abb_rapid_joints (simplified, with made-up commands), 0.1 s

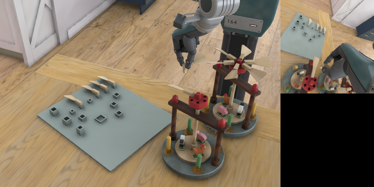R joints 129 14 -123 78 -52 110 -8, 516 -74 329, 6 11 -99, -53 -84 -12, 0, tips 15 36 124, 17 56 126, 6 46 63, -10 43 56, -22 42 51. Torso joints 640. Base. Camera 1322 143 869, -72 -32 -62, -40 92 0
MoveAbsJ [128.9,13.8,-122.7,78.3,-52.3,110.2,-8.3], v10, fine, tool0;
g_MoveTo 0.3;
Set_thumb [15.1,35.5,124.0];
Set_index [16.9,56.1,125.7];
Set_middle [6.4,45.6,62.9];
Set_ring [-10.0,42.9,56.0];
Set_little [-21.8,41.7,50.9];
Set_torso [639.8];
Set_base [0.0,0.0,0.0];

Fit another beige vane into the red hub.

MoveAbsJ [125.1,8.6,-121.4,72.7,-47.1,109.3,1.9], v300, fine, tool0;
g_MoveTo 0.0;
Set_thumb [17.6,50.6,119.0];
Set_index [18.8,40.7,119.3];
Set_middle [6.5,44.7,63.5];
Set_ring [-10.1,43.1,55.8];
Set_little [-21.5,41.7,50.8];
Set_torso [638.2];
Set_base [0.0,-0.1,0.0];
